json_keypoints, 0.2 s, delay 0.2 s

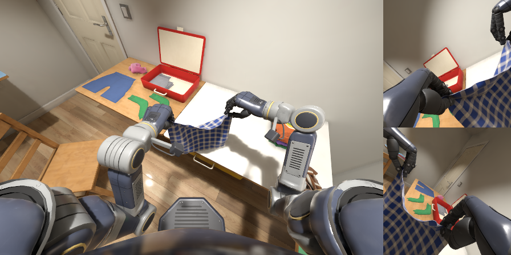R 448 -143 1055, 36 39 -85, 57 63 53, 0, tips 15 36 122, 22 48 125, 5 48 126, -12 47 122, -28 48 109. L 402 79 1054, 45 -13 -88, -86 18 -47, 0, tips 17 -41 125, 22 -51 126, 6 -46 125, -12 -47 122, -28 -49 109. Base. Head 0 54. Camera 105 0 1430, 58 0 -81, 0 -100 0
{"right": {"points": [405.1, -190.1, 1156.7, 442.2, -149.3, 1049.7, 453.6, -136.7, 1060.3], "thumb": [15.4, 36.4, 121.9], "index": [21.5, 48.0, 124.9], "middle": [5.4, 47.6, 125.8], "ring": [-12.4, 47.0, 121.7], "little": [-27.9, 48.5, 109.1]}, "left": {"points": [347.6, 94.3, 1160.1, 393.1, 80.8, 1049.5, 410.4, 77.1, 1058.8], "thumb": [16.6, -40.7, 124.6], "index": [22.1, -50.9, 125.9], "middle": [5.5, -46.4, 125.3], "ring": [-12.1, -46.6, 121.6], "little": [-27.8, -48.7, 109.2]}, "base": [0.0, 0.0, 0.000], "head": [0.001, 0.950]}

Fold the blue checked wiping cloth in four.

{"right": {"points": [408.4, -210.9, 1152.4, 443.9, -168.7, 1045.4, 454.9, -155.8, 1056.0], "thumb": [19.1, 64.5, 107.5], "index": [18.8, 27.2, 114.5], "middle": [4.9, 36.1, 118.9], "ring": [-12.4, 47.5, 121.7], "little": [-28.0, 48.4, 109.1]}, "left": {"points": [335.3, 70.2, 1156.8, 382.0, 61.3, 1046.2, 399.6, 58.0, 1055.7], "thumb": [19.9, -78.5, 103.7], "index": [18.0, -27.2, 114.6], "middle": [5.3, -35.7, 118.8], "ring": [-12.1, -47.2, 121.7], "little": [-27.8, -49.5, 109.2]}, "base": [0.0, -0.1, 0.000], "head": [0.003, 0.950]}
